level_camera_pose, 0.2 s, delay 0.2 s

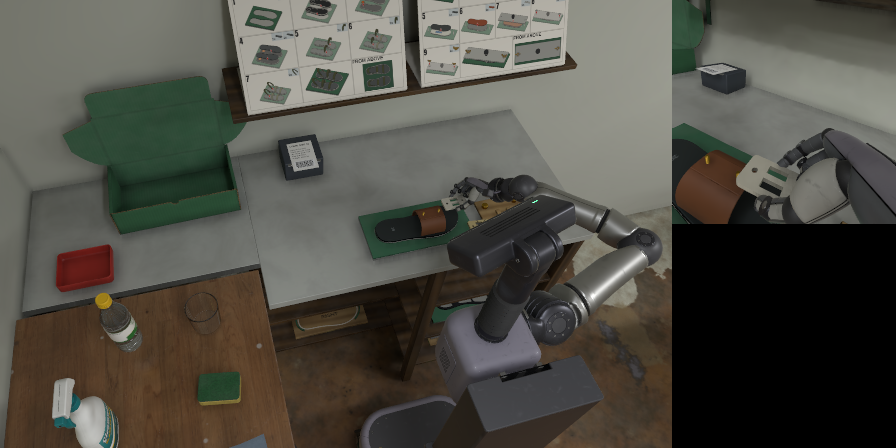R 354 1170 955, -58 80 -16, -26 0 97, 20, tips 13 17 104, 13 62 105, 6 37 52, -8 36 47. Base. Camera 1274, 1 80 60, 100 -2 0
R589793489442580484474500597020t500500500i500500500m500500500r500500500 B500500500

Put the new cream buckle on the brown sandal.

R575793485442580486475499597005t501512498i501487497
